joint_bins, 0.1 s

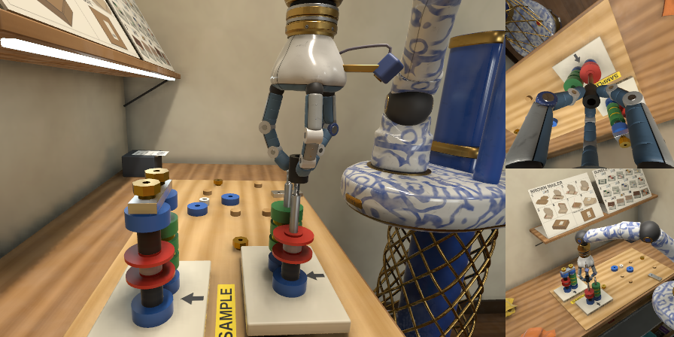R joints -54 38 -38 77 24 73 1, 520 269 216, 0 0 -100, 97 24 0, 20, tips 0 -16 146, 17 10 146, -16 10 146. Torso joints 525. Base. Camera 713 600 300, -35 -91 -25, -94 35 4

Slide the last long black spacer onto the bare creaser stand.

128 129 129 131 129 124 127 8 128 128 128 128 128 128 128 128 128 128 128 128 128
